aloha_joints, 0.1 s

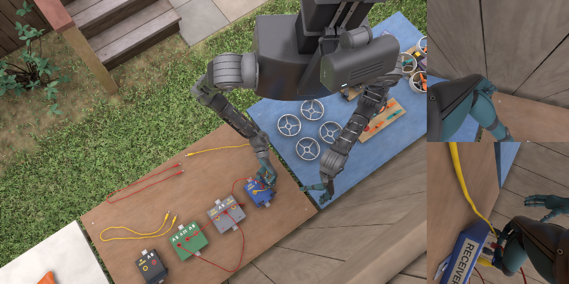R joints -19 20 -50 90 -109 -45 40, 344 -88 74, 87 -44 -22, 46 89 4, 0, tips 18 38 107, 19 58 109, 7 46 62, -10 44 55. L joints -9 23 -33 124 -4 -82 116, 396 107 174, 25 -58 -78, -44 -78 44, 96, tips 15 12 123, 21 -106 124, 4 -106 125, -13 -107 122. Torso joints 546. Base. Camera 545 -295 1530, -28 -1 -96, 2 100 -2
[-0.154, 0.406, -0.573, 2.166, -0.064, -1.438, 2.033, 1.00, 0.015, 0.012, 0.123, 0.021, -0.106, 0.124, 0.004, -0.106, 0.125, -0.013, -0.107, 0.122, -0.334, 0.353, -0.873, 1.569, -1.896, -0.789, 0.696, 0.00, 0.018, 0.038, 0.107, 0.019, 0.058, 0.109, 0.007, 0.046, 0.062, -0.010, 0.044, 0.055, 0.546, 0.000, 0.000, 0.000]

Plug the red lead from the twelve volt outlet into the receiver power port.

[-0.154, 0.406, -0.573, 2.166, -0.064, -1.438, 2.032, 1.00, 0.015, 0.012, 0.123, 0.021, -0.106, 0.124, 0.004, -0.106, 0.125, -0.013, -0.107, 0.122, -0.333, 0.353, -0.877, 1.563, -1.900, -0.793, 0.702, 0.00, 0.020, 0.053, 0.098, 0.021, 0.043, 0.100, 0.007, 0.046, 0.062, -0.010, 0.044, 0.055, 0.546, 0.000, 0.000, 0.000]
